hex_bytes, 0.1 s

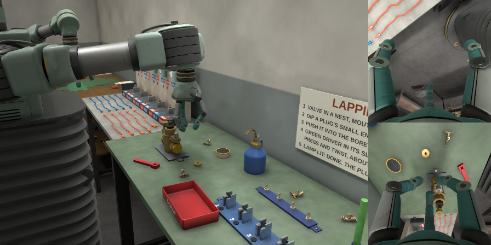R 3 339 960, 1 100 0, -99 1 16, 32, tips 0 -24 147, 21 12 146, -21 12 146. L -462 247 1295, 0 100 0, 43 0 -90, 142, tips 0 82 147, 71 -41 147, -71 -41 147. Base. Camera 468, -1 32 95, 100 3 0

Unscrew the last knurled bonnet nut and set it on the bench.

7919097807F77FBA36C65800800800800800800800800800800800800800800800000800800800800800800800800800800800800
